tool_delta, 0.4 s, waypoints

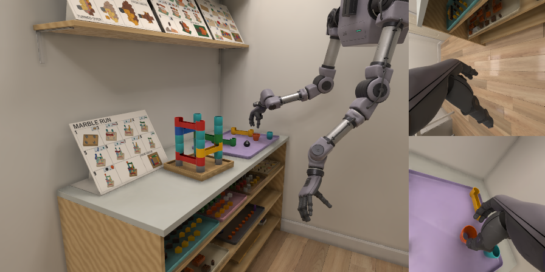R 326 377 1803, 0 100 0, -37 0 93, 49, tips 15 15 124, 23 79 126, 5 79 125, -11 40 66, -27 37 59. L 443 563 1024, 41 84 -36, 90 -31 30, 96, tips 15 12 123, 26 -105 124, 5 -106 125, -16 -106 122, -40 -102 103. Base. Camera 1224, 0 24 97, 100 0 0

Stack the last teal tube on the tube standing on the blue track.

R502499500500500500501t500500500i500500500m500500500r500500500l500500500 L499498499500500500500 B450507428
